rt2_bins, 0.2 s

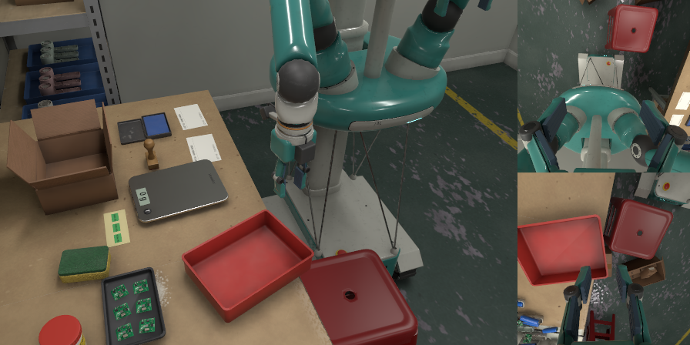R 505 -445 177, -1 0 -100, -23 97 0, 36. L 371 -23 427, 0 0 -100, 0 -100 0, 96. Camera 1125 -725 789, -72 25 -65, 32 95 1

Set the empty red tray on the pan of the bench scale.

0 146 133 96 128 128 137 160 128 128 128 128 128 128 0
